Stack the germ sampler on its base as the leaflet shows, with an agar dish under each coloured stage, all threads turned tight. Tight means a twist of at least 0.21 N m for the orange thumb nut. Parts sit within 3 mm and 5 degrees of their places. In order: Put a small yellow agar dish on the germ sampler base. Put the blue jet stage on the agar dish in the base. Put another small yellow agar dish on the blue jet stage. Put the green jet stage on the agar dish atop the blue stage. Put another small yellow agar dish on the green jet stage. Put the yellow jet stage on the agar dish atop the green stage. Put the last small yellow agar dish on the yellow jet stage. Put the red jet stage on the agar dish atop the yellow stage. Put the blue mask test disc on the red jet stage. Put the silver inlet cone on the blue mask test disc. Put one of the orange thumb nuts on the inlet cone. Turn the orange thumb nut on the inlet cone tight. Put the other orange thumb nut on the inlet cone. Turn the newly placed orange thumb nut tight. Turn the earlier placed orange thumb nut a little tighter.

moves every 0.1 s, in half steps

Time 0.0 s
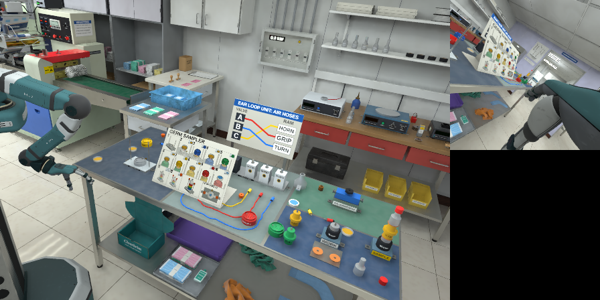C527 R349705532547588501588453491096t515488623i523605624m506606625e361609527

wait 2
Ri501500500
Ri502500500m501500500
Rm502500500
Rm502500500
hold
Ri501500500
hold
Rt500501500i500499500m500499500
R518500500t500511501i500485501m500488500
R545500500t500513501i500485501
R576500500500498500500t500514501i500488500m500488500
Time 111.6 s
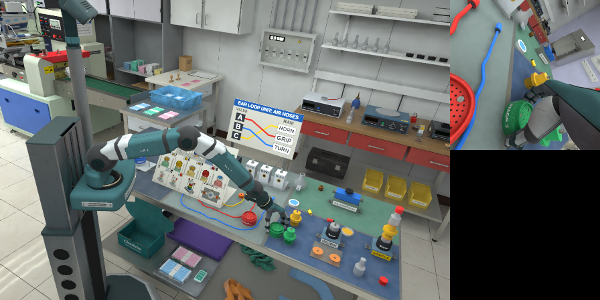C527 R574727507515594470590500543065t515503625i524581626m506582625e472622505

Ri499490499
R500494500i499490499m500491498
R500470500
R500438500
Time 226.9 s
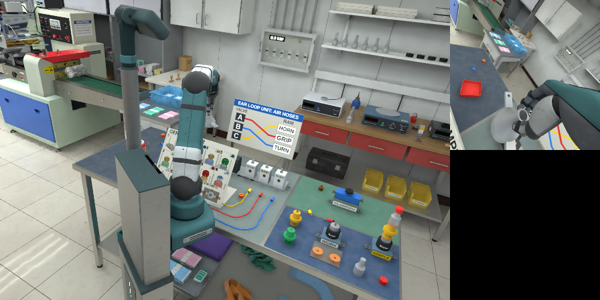C527 R484636617501600500508500600020t515526624i524560625m507560625e478570500

R384498513499480502500
R384500513499480502500
R384500513502480501500
R384500513502478501500
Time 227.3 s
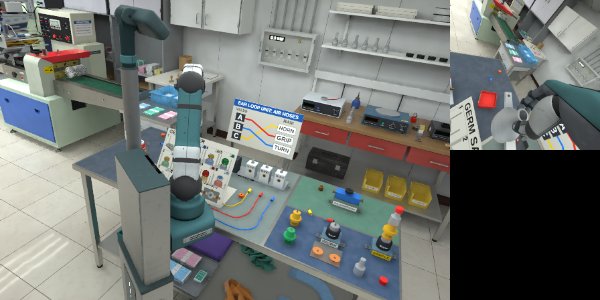C527 R461636620500600500493500600020t515526624i524560625m507560625e472572503

R384500513500480500500
R382498512500480500500
R383500510500480500500
R385500511502482501500
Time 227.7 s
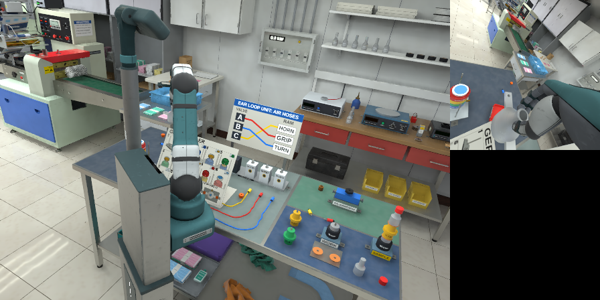C527 R437636622501600500478500598020t515526624i524560625m507560625e466575509

R385500511501482503500
R384500513500482500500
R385498511500482500500
R386504512500484500500
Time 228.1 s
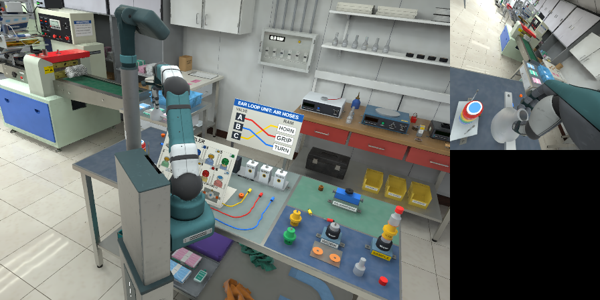C527 R414636625501600500466501594020t515526624i524560625m507560625e457581516

R387512510502484501500
R399532509502486501500
R420554507502490501500
R449574503499494502500
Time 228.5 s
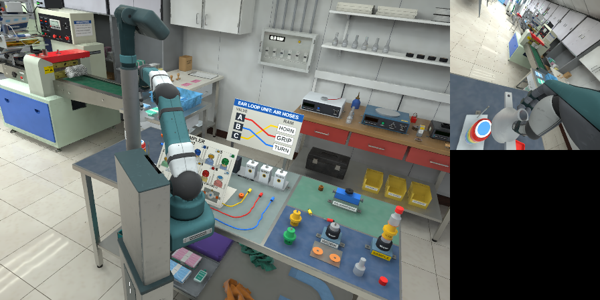C527 R394643627501600500456500590020t515526624i524560625m507560625e448590523

R475584501
R491590500
R498592499502500501500
R501586498
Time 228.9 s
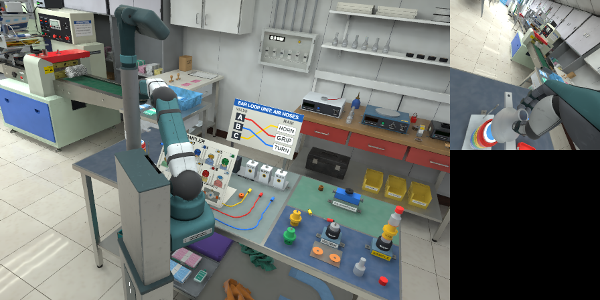C527 R391662628500600500456500590020t515526624i524560625m507560625e446594525

R501572498
R501548498
R501520498
Rt501518495i499491497
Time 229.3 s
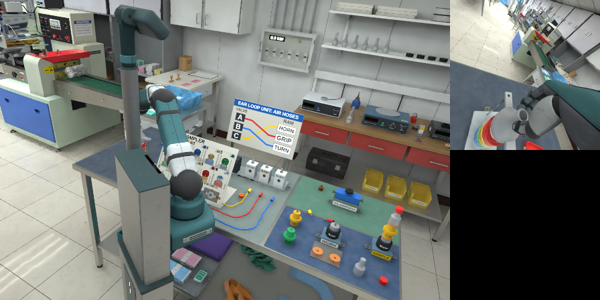C527 R391673627500600500455500590020t515526624i524560625m507560625e445596527

hold
hold
hold
R504500497499502502500
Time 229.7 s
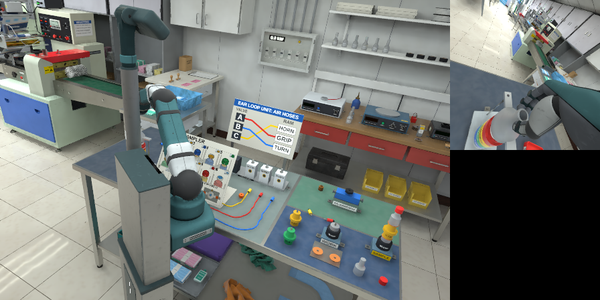C527 R391672627500600500455500590020t515526624i524560625m507560625e445596527

R505504496500506504500
R505508496
R502510496499504502500
R501514498
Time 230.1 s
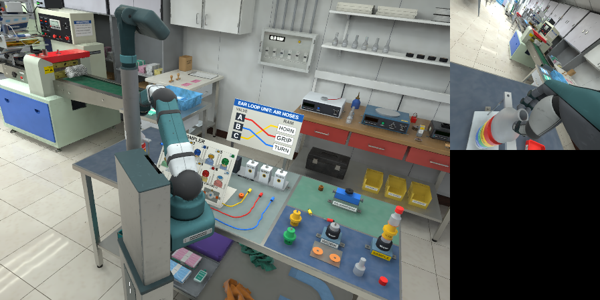C527 R391674627498600500458499591020t514526624i524560625m507560625e445595527

R501514498
R501508498
hold
R500498500
Rt503518495m499493497
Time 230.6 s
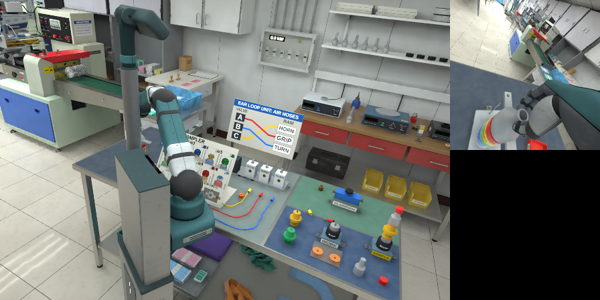C527 R391676627498600499459500591020t514526624i524560625m507560625e445596527

R500500500
R500504500
R500510500
R501512498
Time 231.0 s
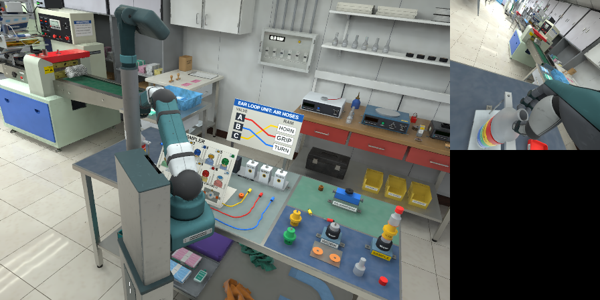C527 R391677627498600499459500591019t515526624i524560626m506560625e445596527

R501510498
R501506498
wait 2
R500500500500500500500t502513497i499493498m500495498
Rt501505499i500498499m500498499
Rt500499500i500501500m500501500
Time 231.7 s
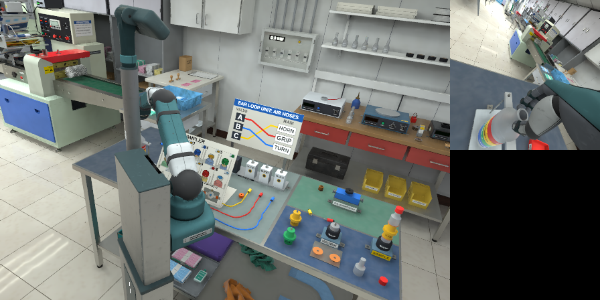C527 R391679627498600499459499591021t515525624i525561626m506561625e445597528

Rt500497500i500503500m500503500
Rt500495500i500505500m500505500
Rt500488500i499516500m500516500
Rt500492500i499513500m500513500
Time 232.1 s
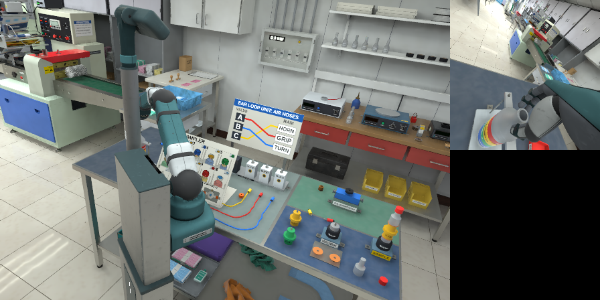C527 R391679627498600499459500591041t515517624i525572626m506572625e445597528

Rt500498500
hold
hold
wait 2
R503474495
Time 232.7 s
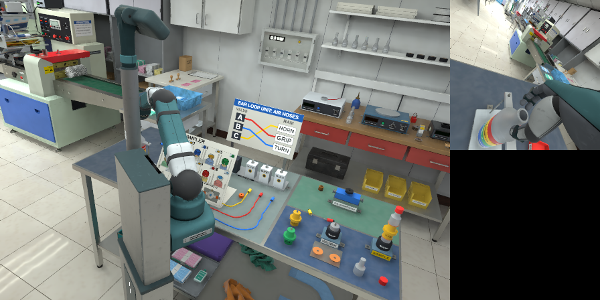C527 R391679627498600499459500591045t515517624i524577626m506576625e445597528

R503450486
R507442456500496500500
R511448429501494498500
R513450412501492498500
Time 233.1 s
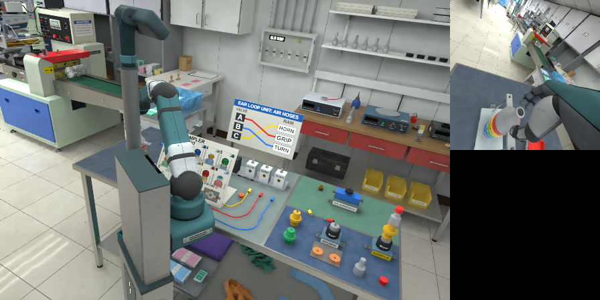C527 R393668617498600500456499590045t515517624i524577626m506576625e448588520

R515450409499494497500
R513452408499494497500
R512452410499492497500
R512454410499492497500
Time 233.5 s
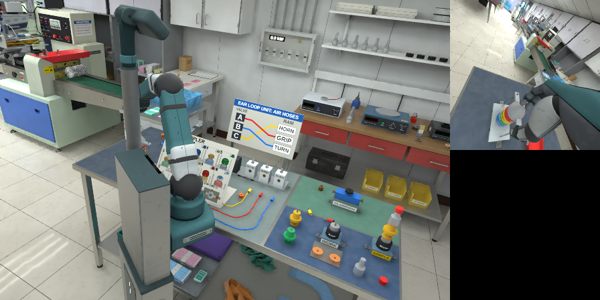C527 R396658598499600501451499587045t515517624i524577626m506576625e454575504

R513456412499492497500
R510462427498494499500
R507472447498496499500
R501486471
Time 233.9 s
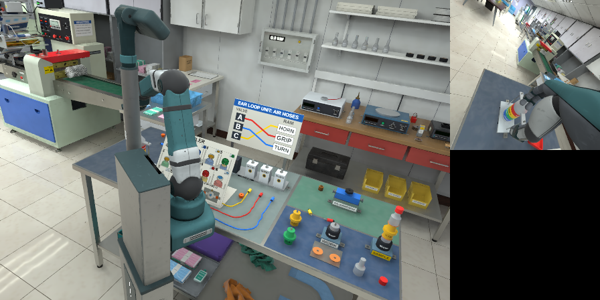C527 R398651585499600501448499585045t515517624i524577626m506576625e460568492

R499496488498498499500
hold
hold
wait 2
R502500501 B500500499
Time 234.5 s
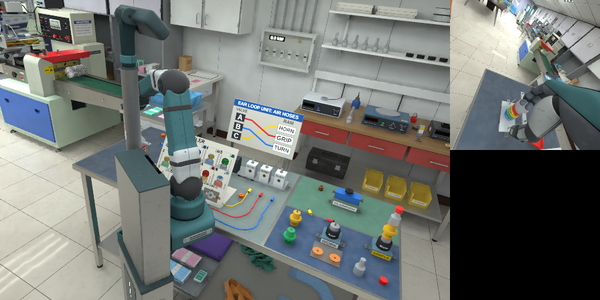C527 R398651584500600500448500585045t515517624i524577626m506576625e460568491

B500500492
B500500482
B500500472
B500500463
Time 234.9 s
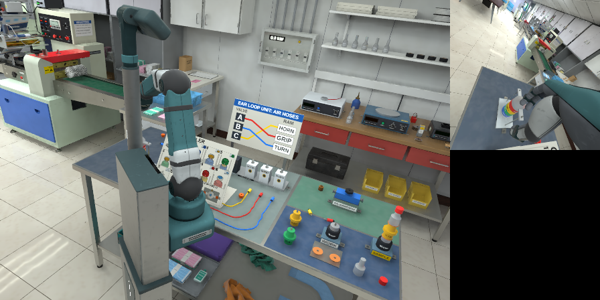C527 R404651587500600500451500587045t515517624i524577626m506576625e462568491

R502498501 B500500454
B500500445
B500500438
R503500499500500500500 B500500432
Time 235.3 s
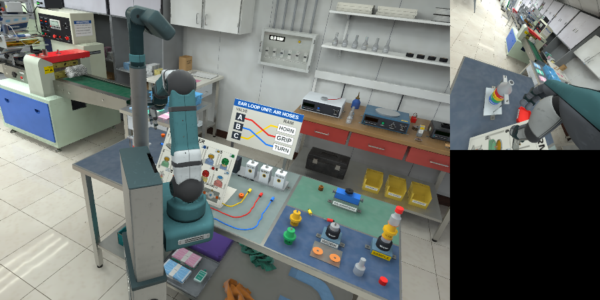C527 R424650594500600500465500594045t515517624i524577626m506576625e467568490

B500500427
B500500422
B500500418
B500500416
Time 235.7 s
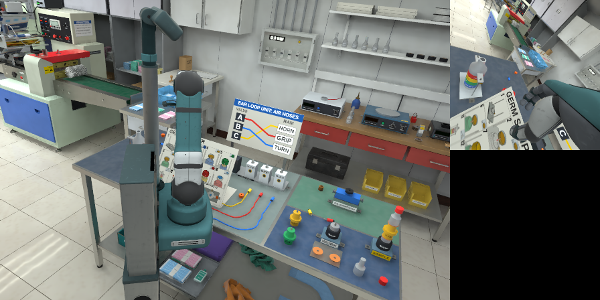C527 R455650599500600500487500599045t515517624i524577626m506576625e473568489

B500500414
B500500414
B500500415
B500500417
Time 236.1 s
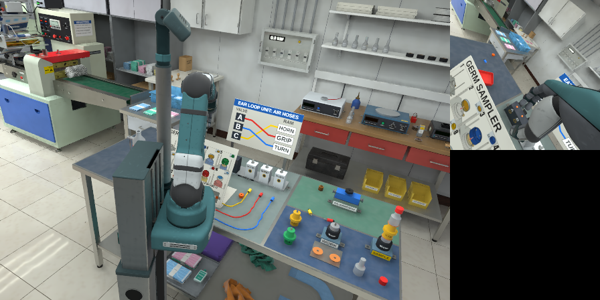C527 R490650597500600500511500599045t515517624i524577626m506576625e480568485

B500500421
B500500426
B500500431
R500500500 B500500437
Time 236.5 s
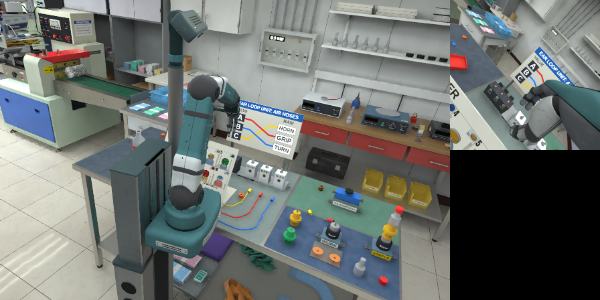C527 R519650588500600500533500595045t515517624i524577626m506576625e486568480

B500500444
B500500452
B500500461
B500500470
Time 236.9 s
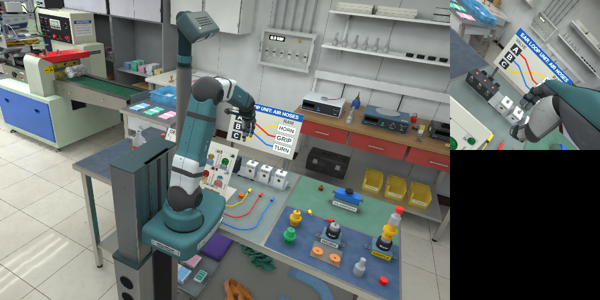C527 R537651578500600500546500589045t515517624i524577626m506576625e488568477

R497500501 B500500480
B500500489
B506500497
B518500500
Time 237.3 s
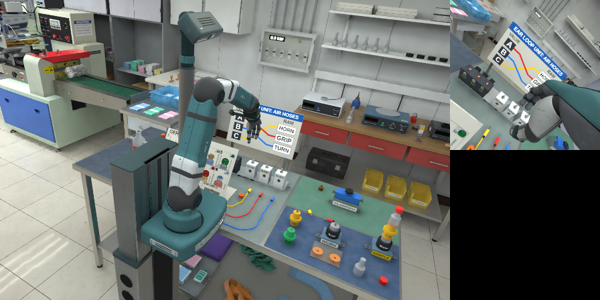C527 R541651575500600500549500587045t515517624i524577626m506576625e490568476

B532500501
B538500500
B534500500
B519500501
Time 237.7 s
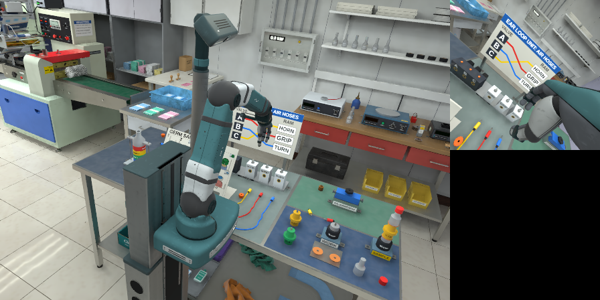C527 R555651568500600500549500587045t515517624i524577626m506576625e502568469

hold
hold
hold
hold
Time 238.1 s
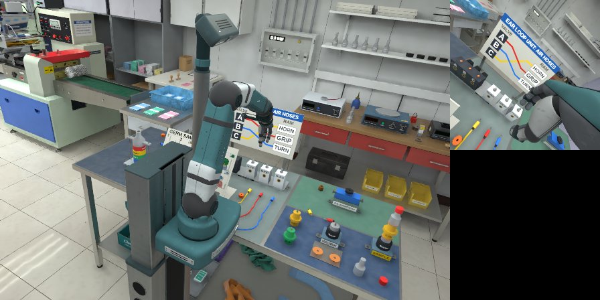C527 R555651568500600500549500587045t515517624i524577626m506576625e503568469

hold
hold
hold
hold
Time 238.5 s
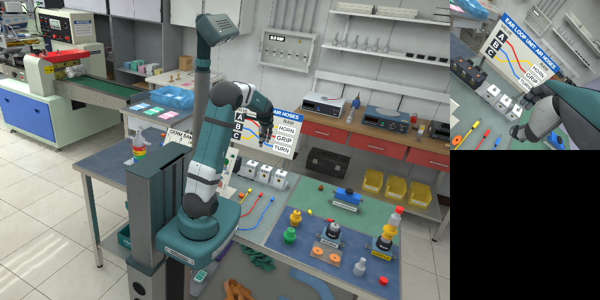C527 R555651568500600500549500587045t515517624i524577626m506576625e503568469

hold
hold
R494512499
R487530498500498500500
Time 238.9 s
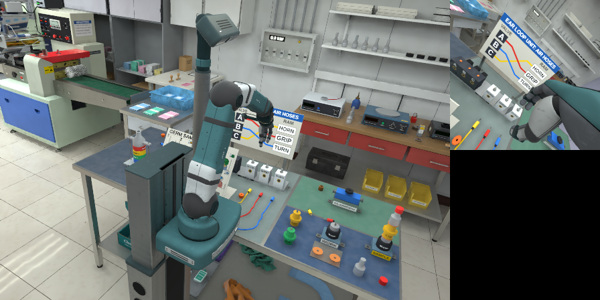C527 R554651568500600500549500587045t515517624i524577626m506576625e503568469

R480564499500496500500
R475594496500496500500
R472610497500496500500
R471612496500494500500
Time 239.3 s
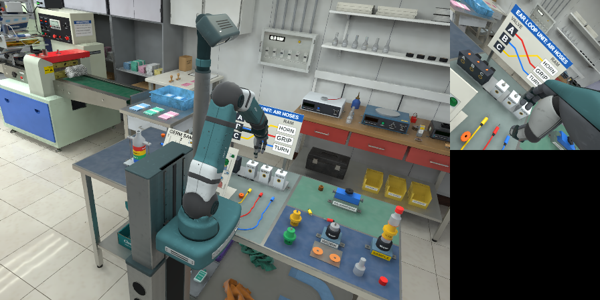C527 R550668568500600500547500588045t515517624i524577626m506576625e505570473

R471612496
R472612497500496500500
R472612497500496500500
R471612496500494500500
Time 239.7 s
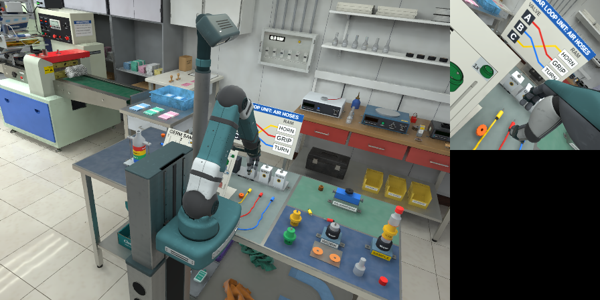C527 R544692567500600500543500590045t515517624i524577626m506576625e509576484

R471612496500494500500
R472608497
R476590499502496501500
R480568499
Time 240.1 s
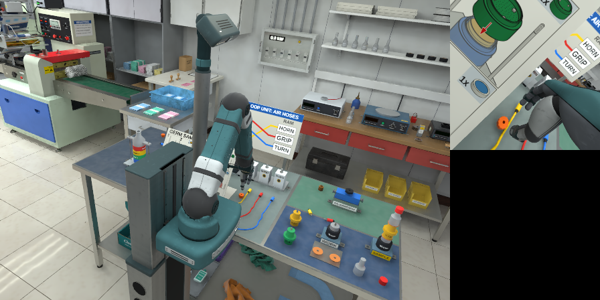C527 R539714566500600500540500591045t515517624i524577626m506576625e512585497

R487536498
R496512498500498500500
hold
R500500500500500500500
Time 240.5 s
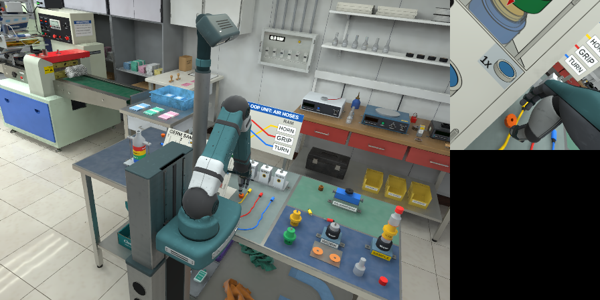C527 R538718566500600500539500592045t515517624i524577626m506576625e513588500

R498504499
R498518499
R498532499t500505500i500494500m500496500
R498540499
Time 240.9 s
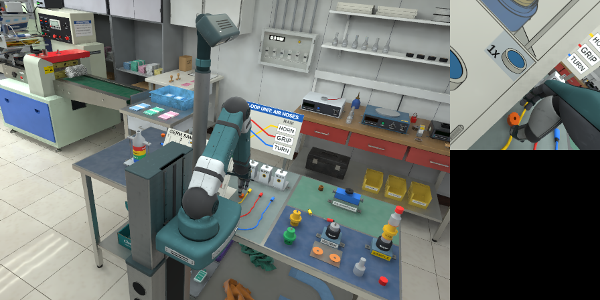C527 R537722566500600500539500592043t515518624i524575626m506576625e514590502

R498536499t500505500i500494500m500496501
R498522499t500504500i500494500m500496501
Rt500504500i500494500m500495500
Rt500504500i500494500m500494500
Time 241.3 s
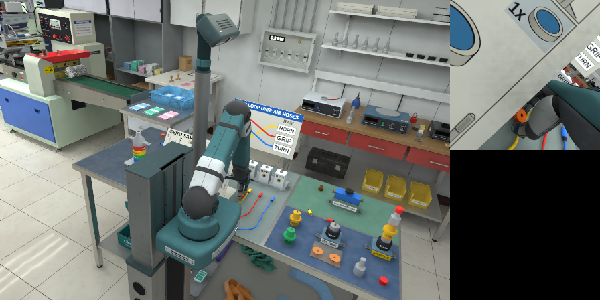C527 R537727566500600500539500592030t515524624i524567626m506570626e515594505

R500500500t500504500i500494500m500494500
Rt500504500i500494500m500495500
Rt500499500i500499500m500494500
Rm500494500
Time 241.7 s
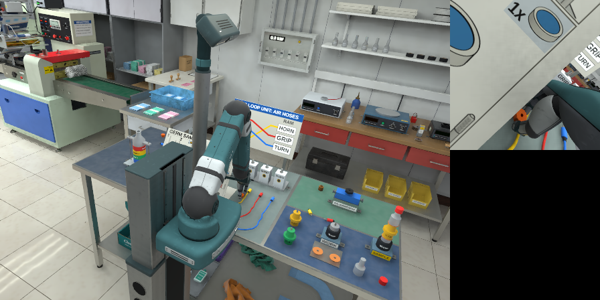C527 R537727566500600500539500592023t515525625i524563626m506563626e515594505

Rt500502499i499497499m500499499
Rt500510498i499494498m500499498
Rt501515497i499492498m500497498
hold
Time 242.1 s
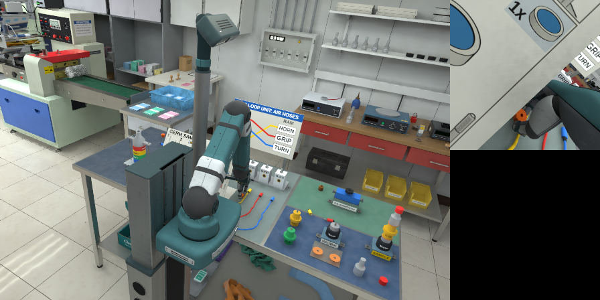C527 R537727566500600500539500592020t515526624i524562626m506562625e515594505

Ri499492498m500495498
R501496498
R514478489500504500500t502513497i498491497
R532458476500508500500
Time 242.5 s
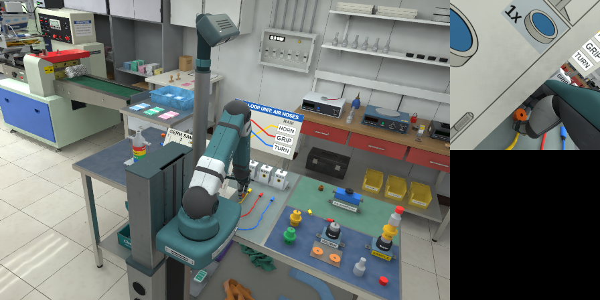C527 R538726565500600500540500592020t515527624i525562626m507561625e515593503

R554446456500514500500
R568446441500520500500t502514496
R577446432500522500500
R577446427500522500500t503516496i498490497m499494498
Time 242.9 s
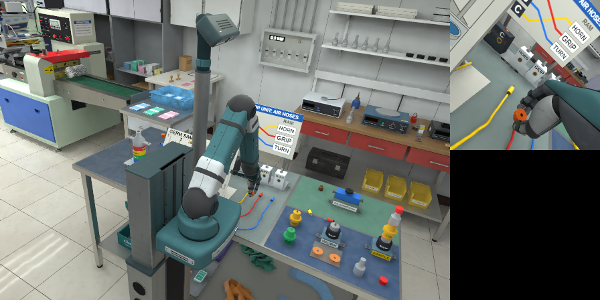C527 R551714555500600500552500586019t515527624i524562626m507561625e518584492

R573446423500524500500t503516496
R570444419500524500500
R568444415498524499500
R564444414498524499500
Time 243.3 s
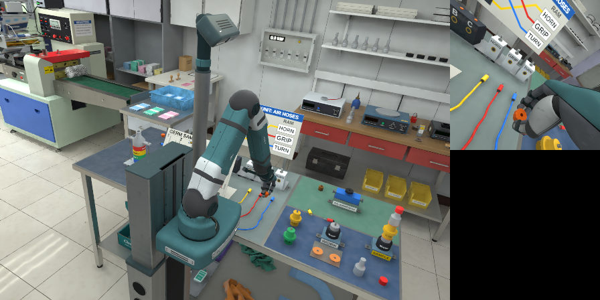C527 R564703539500600501565499576019t515527624i524562626m506561625e518576478

R560444409498524499500
R556442407498524499500
R552442406498524499500
R547442403498524499500
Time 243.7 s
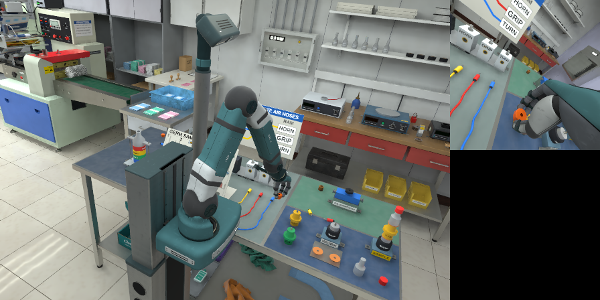C527 R575691521500600501577499563019t515527624i524562626m506561625e514569465

R544440401498524499500
R538440398498526499500
R532440397499526502500
R528440396497526501500
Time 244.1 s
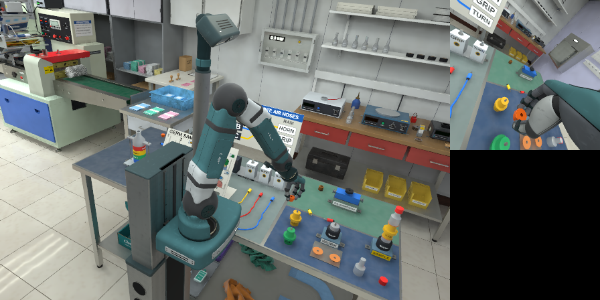C527 R583679502500600501587499548019t515527624i524562626m506561625e504565453

R524440396498526499500
R519438395498526499500
R513438395498526499500
R508438396497526501500
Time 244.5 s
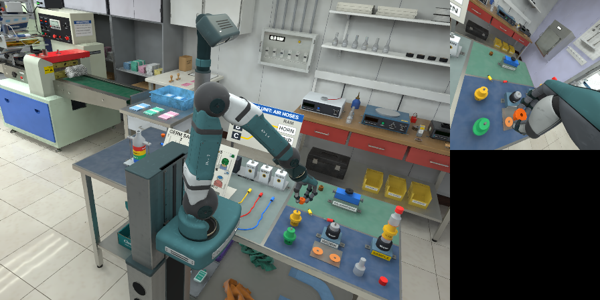C527 R586666482501600501595499532019t515527624i524562626m506561625e491563445

R505448411497522501500
R501460431498516499500t501516495i498489496m500495498
R501478458498510499500
hold
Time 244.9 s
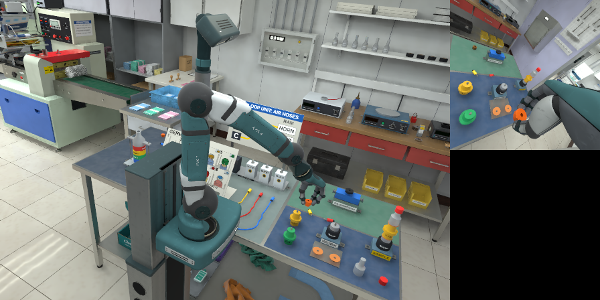C527 R586658468501600501598499520019t515527624i524561626m506561625e482564443

hold
hold
hold
hold
hold
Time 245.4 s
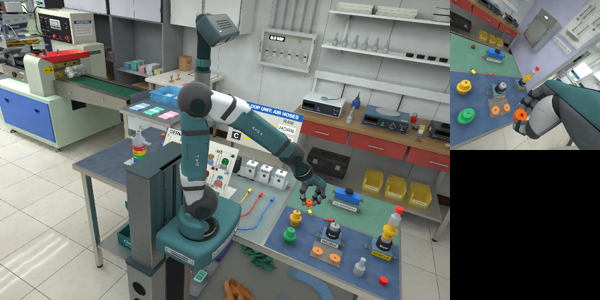C527 R586658468501600500598499519019t515527624i524561626m506561625e482564443

R501500498
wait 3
B498500500
B494500500
B487500500
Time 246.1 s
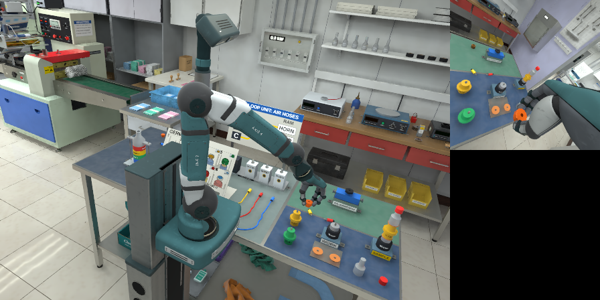C527 R586658468500600500598500519019t515527624i524561626m506561625e481564444

B480500500
B472500500
B465500501
B459500501
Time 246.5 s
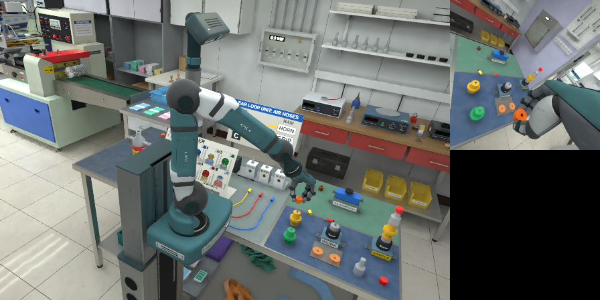C527 R576658473500600500598500519019t515527624i524561626m506561625e472564449

B453500501
B448500501
B442500501
B437500500
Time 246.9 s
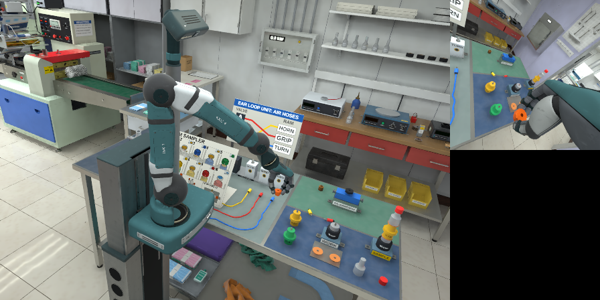C527 R558658483500600500598500520019t515527624i524561626m506561625e453564458

B433500500
B431500501
B428500501
B425500501
